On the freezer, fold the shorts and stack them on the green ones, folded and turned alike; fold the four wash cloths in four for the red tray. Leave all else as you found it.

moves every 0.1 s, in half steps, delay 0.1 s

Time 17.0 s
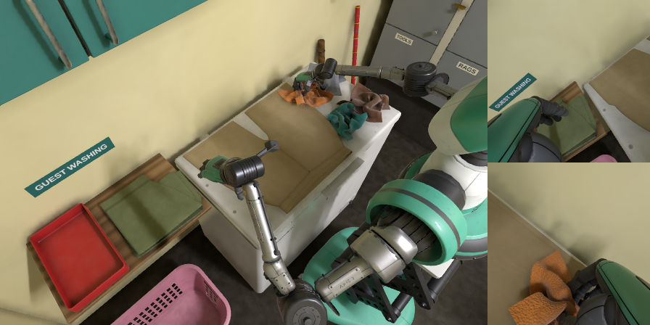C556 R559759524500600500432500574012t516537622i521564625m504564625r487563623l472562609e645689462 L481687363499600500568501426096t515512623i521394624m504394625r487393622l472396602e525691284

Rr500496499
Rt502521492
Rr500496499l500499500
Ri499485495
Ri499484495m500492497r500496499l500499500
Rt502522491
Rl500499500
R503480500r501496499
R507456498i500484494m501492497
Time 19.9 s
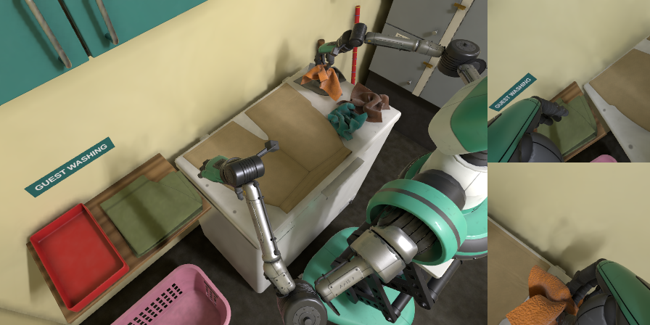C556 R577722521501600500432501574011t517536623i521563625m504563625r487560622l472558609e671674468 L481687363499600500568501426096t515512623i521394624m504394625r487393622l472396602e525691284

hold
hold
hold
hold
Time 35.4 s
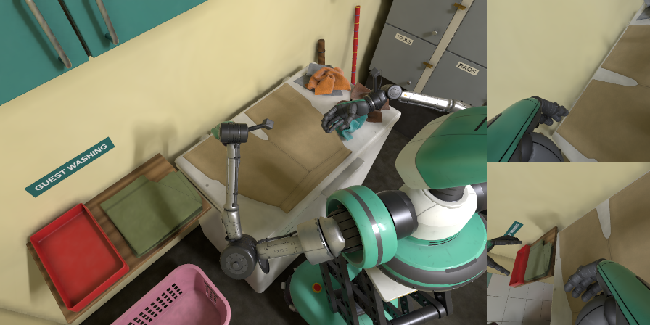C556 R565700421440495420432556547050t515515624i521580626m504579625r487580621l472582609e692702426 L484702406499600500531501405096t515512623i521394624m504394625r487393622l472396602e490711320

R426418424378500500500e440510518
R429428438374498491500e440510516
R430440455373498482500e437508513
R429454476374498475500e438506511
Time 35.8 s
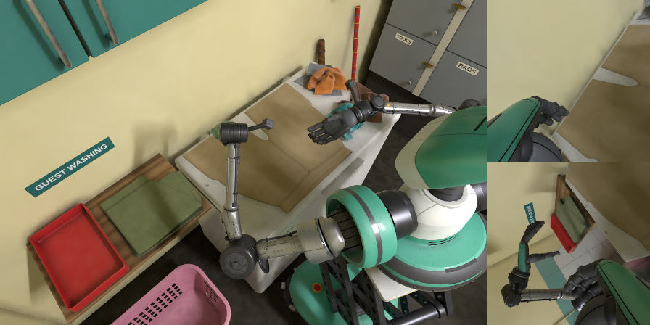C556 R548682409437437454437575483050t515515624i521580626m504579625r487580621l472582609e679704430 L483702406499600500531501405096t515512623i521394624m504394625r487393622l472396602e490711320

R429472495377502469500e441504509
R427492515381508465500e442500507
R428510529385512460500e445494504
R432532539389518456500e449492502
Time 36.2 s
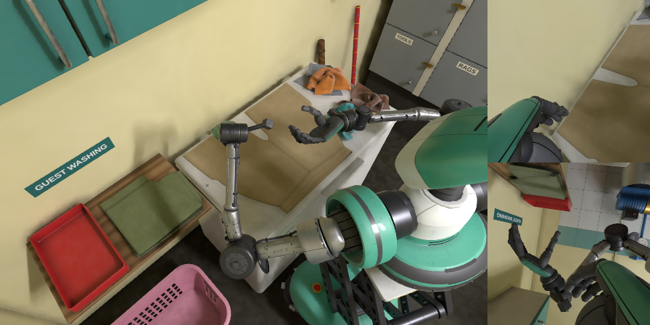C556 R532679414420442517451547427050t515515624i521580626m504579625r487580621l472582609e666704432 L483702406499600500531501405096t515512623i521394624m504394625r487393622l472396602e490711320

R443548542394524453500e452490502
R454566539400526450500e456488501
R468572533406528449500e459486501
R481576518411526446500e460484499
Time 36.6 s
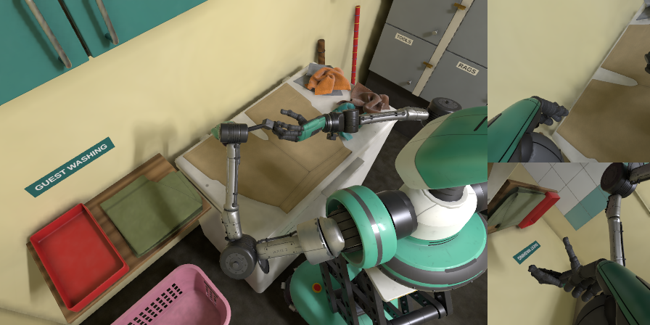C556 R521694423417502556444504417050t515515624i521580626m504579625r487580621l472582609e656701432 L483702406499600500531501405096t515512623i521394624m504394625r487393622l472396602e490711320

R494578500418524444500e462486498
R506572481425522446500
R517568467431520445500
R525558455438516446500
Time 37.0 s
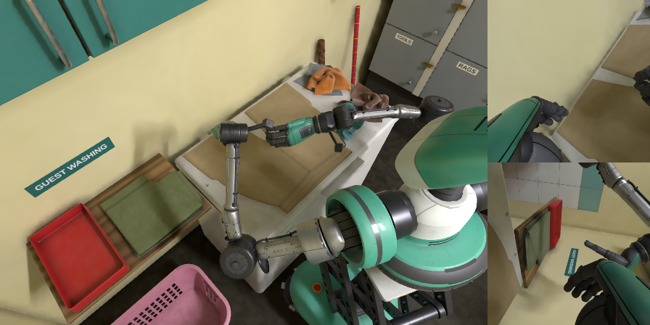C556 R522713420440564548429485431050t515515624i521580626m504579625r487580621l472582609e648698431 L483702406499600500531501405096t515512623i521394624m504394625r487393622l472396602e490711320

R530546446445514450500
R534534445451512453500
R537524444457508455500e477484495
R536516449464506459500
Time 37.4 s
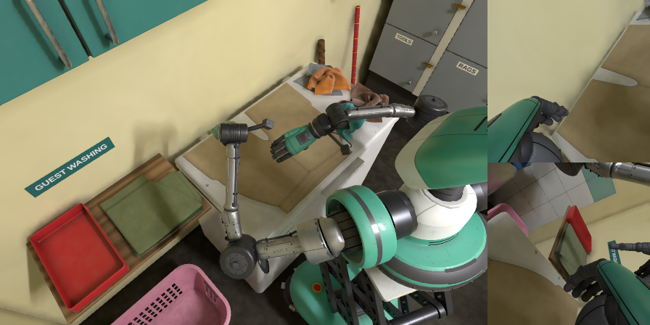C556 R531722407472593522419489443050t515515624i521580626m504579625r487580621l472582609e642696430 L483702406499600500531501405096t515512623i521394624m504394625r487393622l472396602e490711320

R533510455470504465500
R529504459476502470500
R524500468482502475500
R519498476486502482500
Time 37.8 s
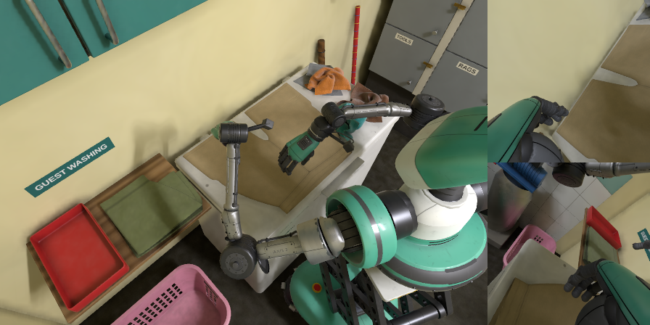C556 R538724398495600504416498446050t515515624i521580626m504579625r487580621l472582609e639694429 L483702406499600500531501405096t515512623i521394624m504394625r487393622l472396602e490711320

R513498485491500489500
R507500493495500493500
hold
R500500500500500500500
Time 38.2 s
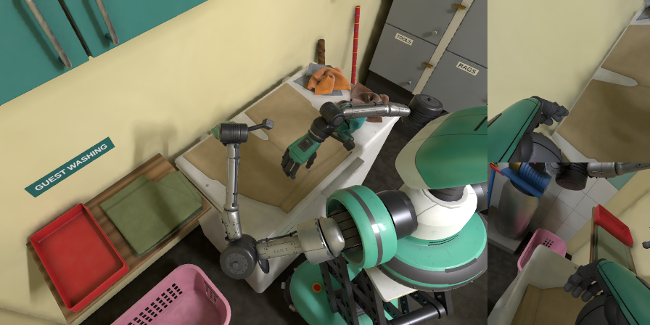C556 R540724396500600500415500447050t515515624i521580626m504579625r487580621l472582609e638694428 L483702406499600500531501405096t515512623i521394624m504394625r487393622l472396602e490711320

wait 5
R503500500
hold
hold
hold
R493504493 L478512510499512507500t500499500i500501500r500503500l500502501
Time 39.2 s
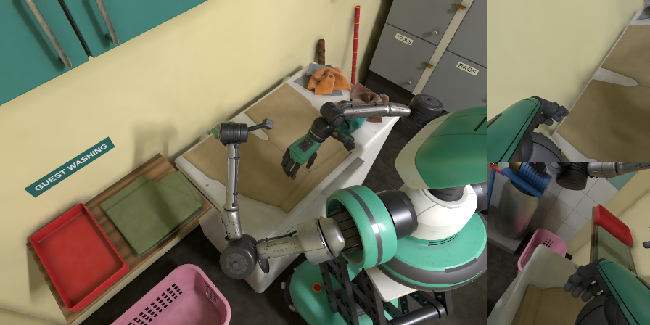C556 R540724396500600500415500447050t515515624i521580626m504579625r487580621l472582609e638695429 L484702406499600500531501405096t515512623i521394624m504394625r487393622l472396602e490711320

R487510488500498500500 L456524519497522516500t500490503i500505502m500503501r500506500l500504502
R484514485 L446532521495526517500t500499501i500501501m500502500r500502500l500501500
R485514487500498500500 L446534521497524516500t500495501i500505501m500504500r500505500l500501501
R485514487500498500500 L449534524499524516500i500505500m500504499
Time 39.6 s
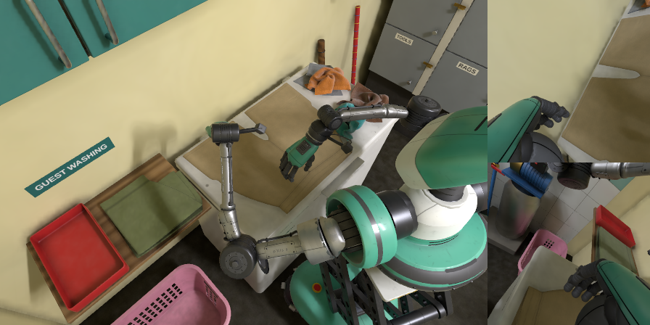C556 R537726393500600500416500446050t515515624i521580626m504579625r487580621l472582609e635695427 L474707410489599498515500401096t515507624i521397625m504396626r488397622l472398603e490710320

R487516485e487498494 L452534526499524516500t500496500i500502500m500504500r500505500l500503502
R488520486501498501500e490494496 L453536525499524516500t500497500m500505500r500504500
R488520486501496501500e490492496 L453540525501524517500t500497499i500498498m500505500r500505500l500503502
R488522486e489488498 L456542528502522515500t500496500i500503498m500505500r500505500l500504502
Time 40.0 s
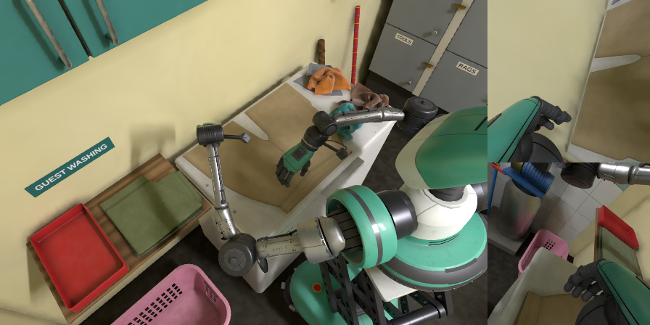C556 R534730390500600500417500444050t515515624i521580626m504579625r487580621l472582609e633695426 L463715415478598500497500400085t515503625i521405627m504402625r488403622l472401605e490710322

R485520487500498500500e487482496 L458542529502522515500t500496500i500494498m500505500r500505500
R487524488e487478496 L458544529502522513500t500495500i500491498m500505500r500504500l500503501
R488524486499498501500e490480496 L459542530504520514500t500495500i500491499m500505500r500505500l501504502
R490526488 L462546530505520513500t500496500m500505500
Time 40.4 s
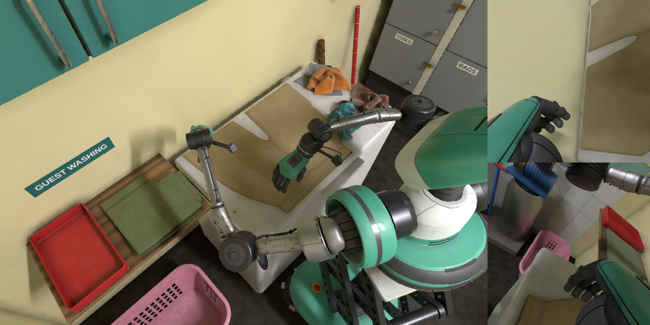C556 R531735388500600500418500443050t515515624i521580626m504579625r487580621l472582609e630691425 L453724422469595506481499402079t515497624i521398625m504408625r488409622l472405607e490712326

R488526489500498500500 L463546532505522513500t500495500i500506501m500501500r500499500
R490530488500496500500 L463550534505522513500t501481500i500515503m500504500r500499500l500502501
R488532486 L463552534506520511500t500497500i500505500m500505500r500505500l500508501
R488534489500498500500 L465554533506518511500t499499500i500505499r500505500l500507501
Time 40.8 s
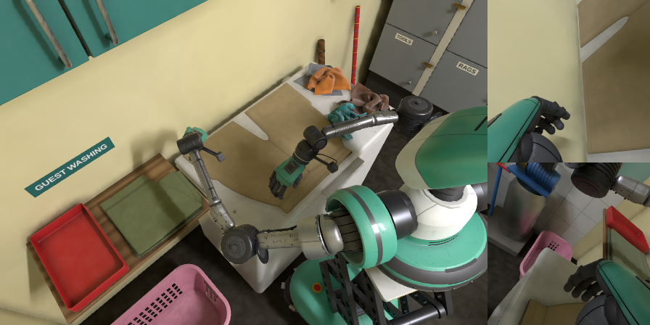C556 R529742385500600500419500441050t515515624i521580626m504579625r487580621l472582609e627694423 L444735429462591514466500406061t516485625i521406627m504412625r488411622l473408608e492715333

R489534488 L466556534505518513500t499501500i500506499m500505500r500505500l500505500
R491538489500498500500 L468558536505520513500i500510500m500505500r500505500l500503500
R491536489 L469556534503518511500i500511500l500503500
R494522492 L480534522502510507500t501493499i500503500l500502500
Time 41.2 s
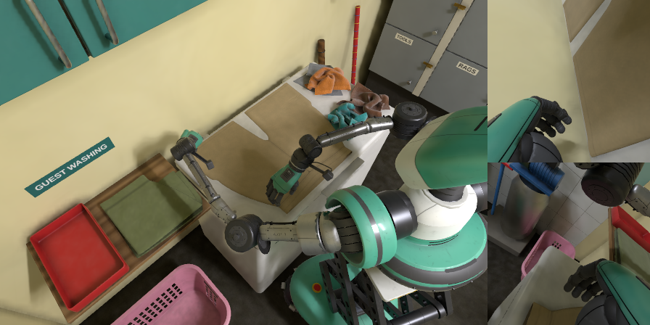C556 R527750383500600500420500440050t515515624i521580626m504579625r487580621l472582609e624698421 L437747437458588523453500412055t515486625i521414626m504419625r488418622l473417609e495717343

L493510507502504504500t502478496i500508500m500507499
R501498501501498501500 L501498499t500501500i500503500m500501500
hold
R500500500500500500500
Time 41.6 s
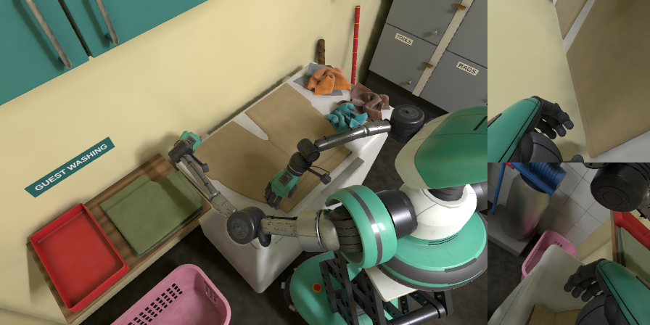C556 R526751382500600500420500439050t515515624i521580626m504579625r487580621l472582609e624698421 L435750439456586525450500413040t516477624i521421626m504423625r488420622l473418609e495717345

R500500500
R500502500 L499502501501500499500t500502500m500499500
R503512500 L499514501504504496500
R506524500500498500500e506528497 L499528501505508494500t500502500i500499500m500499500r500499500l500499500
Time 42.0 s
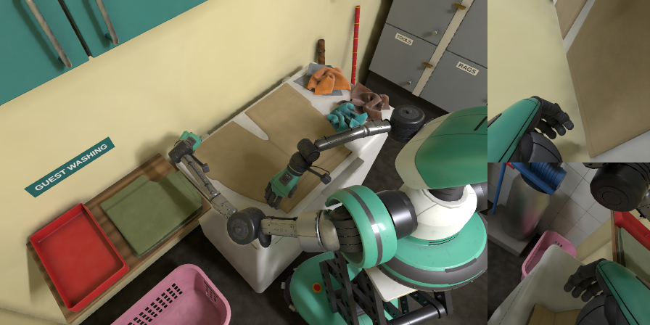C556 R526752382500600500420500440050t515515624i521580626m504579625r487580621l472582609e624699420 L435751439457587526450501414050t515485625i521421626m504421625r488420622l473418609e495717345

R506530500e507534495 L497534500505508494500m500499500
R504528501e504524496 L499532501505508494500i500499500m500499500l500499500
R503524500500498500500e503512497 L499526501504506496500
R503524500 L499524501503502497500
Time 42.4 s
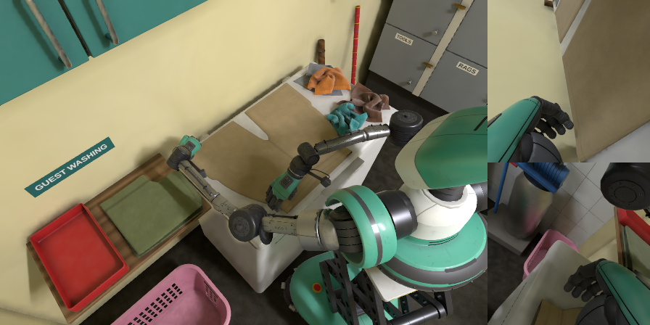C556 R527758382500600500421500439050t515515624i521580626m504579625r487580621l472582609e625704420 L435758440463587532445507417052t515487625i521420626m504420625r488419622l473417609e497718349

R501520499 L500522500
R500518500e503520494 L500516500
R500516500e504526493 L499514499
R500512500e504522493 L500512500
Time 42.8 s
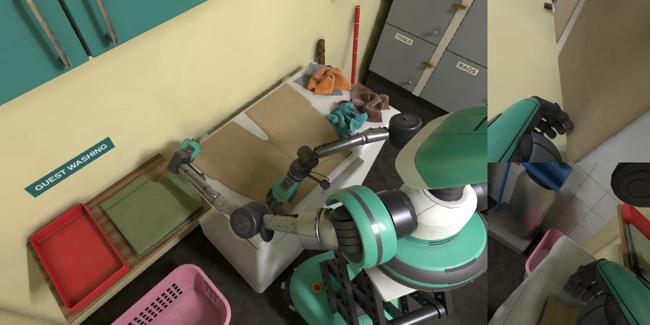C556 R527763382500600500421500438050t515515624i521580626m504579625r487580621l472582609e625708418 L435762440464587533444508417052t514487624i521420626m504420625r488419622l473417609e497718350

R500508500 L500514500t501501500
Lt502501500
Lt503501500
Rt502499500
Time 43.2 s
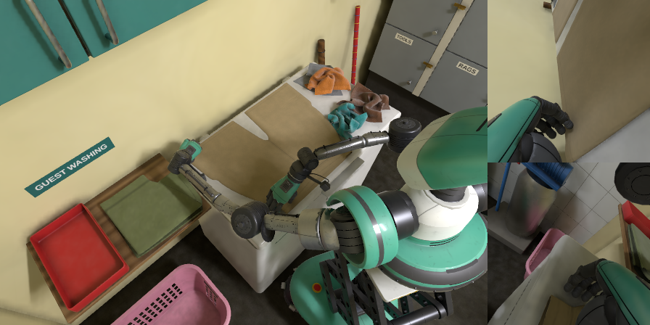C556 R527763382500600500421500438050t514514624i521580626m504579625r487580621l472582609e625709418 L435762440463587532445507417052t513487624i521420626m504420625r488419622l473417609e497718350

Rt502500500r500497500l500498500 Lt503498500i500502499m500502500r500502500l500502500
Rt502506500i500497500m500498500r500493500l500494500 L499508499t502493500i500504500r500506500l500506500
Rt501502501r500498500l500499500 L499506499t503484498i500508499m500504499r500506500
Rt501506500i500497500r500496500l500496500 Lt504474495i500513498m500506498r500505500l500504500
Rt502519497i500491498m500495499r500497500l500496500 Lt505468491i500519496m500510498r500504500l500504500
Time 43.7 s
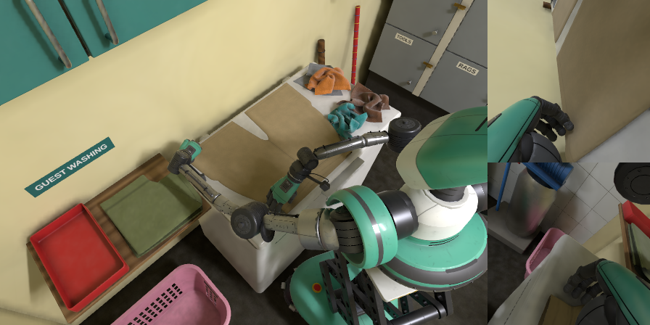C556 R527763382500600501421501438047t514515625i521577626m504578625r487576621l472579610e625709418 L435762440463587533444508417033t515472622i520426625m504424624r488425622l473423609e497719350

Rt501503500i500498500m500499500r500499500l500499500 Lt500511502i501498501m500500501r500499500l500498500
Ri500501500m500499500r500502500l500502500 Lt499521505i501491502
Rt501493501 Li501486502r500497500l500497500
Rt501493501 Lt500512501i501489501
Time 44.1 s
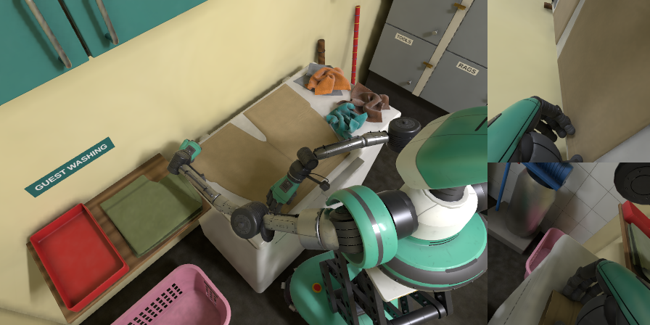C556 R527763382500600500421500438038t514522624i521575625m504576625r487576621l472578610e625709418 L435762439464587533444508417038t514477624i521425625m504424625r488424622l473421609e497719350

Rt501493501 Lt501509501i501493501
Rt501498501i500498500m500498500r500498500l500499500 Lt501506501i500499501m500502500r500502500l500502500
Rt501507499i500496499r500494500l500494500 Lt502505501i500501500
Rt502518497i500491499m500496499 Lt502503501i500503500
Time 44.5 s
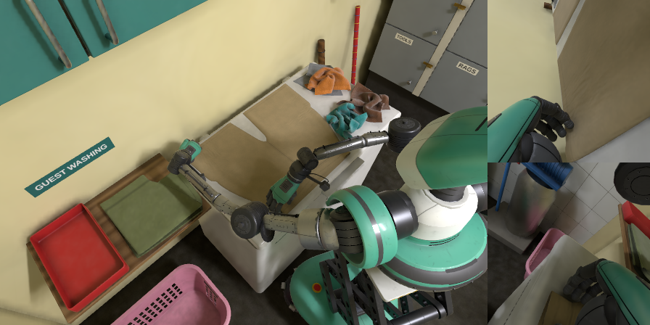C556 R527763382500600500421500438038t515521624i521573625m504574625r487574621l472576610e625709418 L435762440463587533444508417044t513482624i521420626m504426625r488425622l473423609e497719350

Rt502524494i500489498m500494499r500496500l500495500 Lt503503501i500504500
Rt502516496i500492499r500497500l500497500 Lt503502501i500504500
Rt501505499i500497500m500496500r500496500l500496500 Li500504499
Rt500496502r500495500l500495500 L499508499t503501500
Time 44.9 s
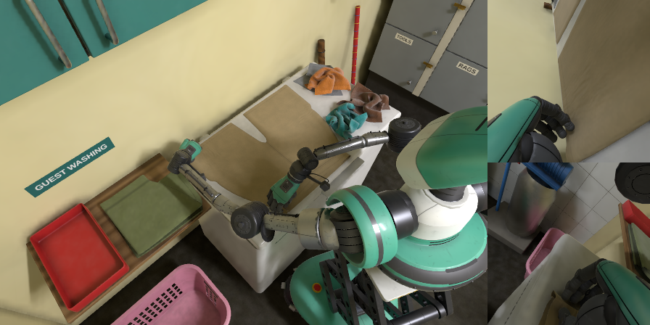C556 R527764382500600500421500438012t516539620i521564624m504569624r487568621l472570610e625710418 L435762440463587533444508417042t514482625i521425626m504426625r488425622l473423609e497719350

Rt499494503i500501501 Lt502498500i500504500m500502500r500502500l500503500
Rt499493503i500503501m500500501r500499500l501500500 Lt502495499i500502500m500501500r500506500l500506500
Rt499489503i500505501m500502501r500504500l500504500 Lt502484497i500508499m500504499
Rt499486503i500506501m500503501r500507500l500507500 Lt503472492i500514497m500507498r500504500l500504500
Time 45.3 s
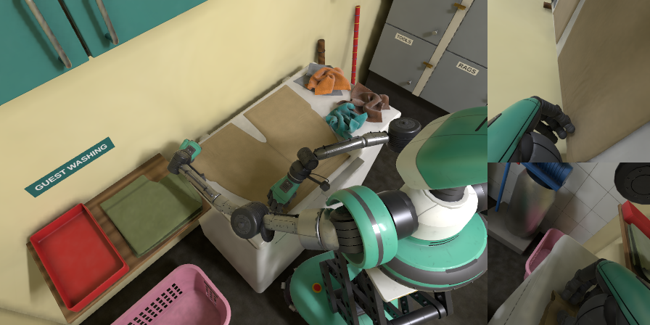C556 R527763382500600500421500438018t516535622i521566625m504568625r487566621l472569610e625709418 L435762439463587533445508417034t514477624i521428625m504428625r488430622l473428609e497718350

Rt499486502i500505501m500503500 Lt503474492i500514497m500508498r500503500l500503500
Rt500487502i500503500 Lt500512503i500495501m500498501r500496500l500497500
Rt500488501 Lt499523506i500489502r500496500
Rt500489501 Lt499527506i500487503l500496500
